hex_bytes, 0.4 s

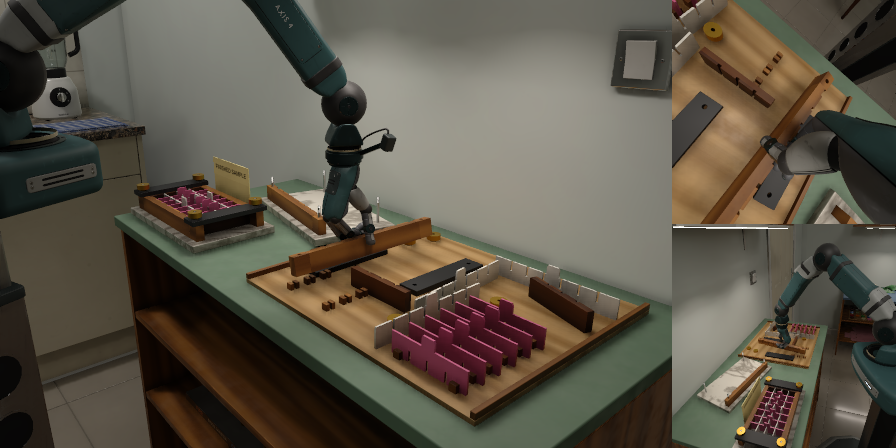R 50 366 994, 52 80 31, -68 60 -41, 0, tips 49 57 112, 18 45 119, 5 40 110. Base. Camera 1254, 0 33 94, 100 1 0

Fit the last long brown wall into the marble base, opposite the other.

8057C47AD800800800FFF800800800800800800800800800800800800
